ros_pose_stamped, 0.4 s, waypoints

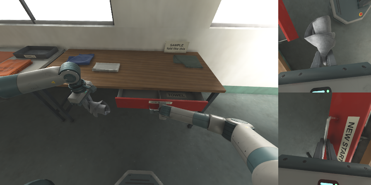R 664 -159 678, 59 -1 -81, 81 -2 59, 12. L 479 297 937, 1 0 -100, -99 16 -1, 15. Base. Head 2 46. Camera 138 4 1446, 69 2 -72, 4 -100 0
right_pose: {position: {x: 0.6642, y: -0.1586, z: 0.6777}, orientation: {x: 0.680, y: 0.666, z: 0.214, w: 0.221}}
right_gripper: {position: 0.0118}
left_pose: {position: {x: 0.4795, y: 0.2970, z: 0.9370}, orientation: {x: -0.649, y: 0.761, z: -0.001, w: 0.003}}
left_gripper: {position: 0.0148}
base: {forward: 0.0000, left: 0.0000, turn_left: 0.000}
head: {pan: 0.035, tilt: 0.803}

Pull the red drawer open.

right_pose: {position: {x: 0.5822, y: -0.1566, z: 0.6769}, orientation: {x: 0.683, y: 0.665, z: 0.213, w: 0.214}}
right_gripper: {position: 0.0002}
left_pose: {position: {x: 0.4788, y: 0.2967, z: 0.9375}, orientation: {x: -0.649, y: 0.761, z: -0.001, w: 0.003}}
left_gripper: {position: 0.0097}
base: {forward: 0.0001, left: 0.0000, turn_left: 0.000}
head: {pan: 0.038, tilt: 0.804}
